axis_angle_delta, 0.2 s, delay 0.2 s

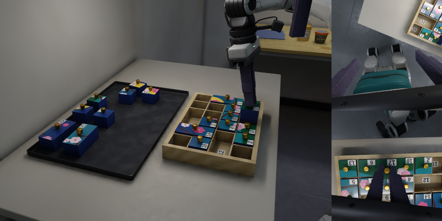R 245 -353 109, -17 15 -97, 65 76 0, 13. L 301 -53 362, 0 0 -100, 0 -100 0, 128. Base. Camera 614 337 484, -16 -86 -48, -98 18 -1

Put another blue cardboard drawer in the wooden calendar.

right position: 0.1 0.0 -0.6; rotation: -0.14 -0.38 -0.91 0.1; gripper: 0.0
left position: 0.0 0.0 0.0
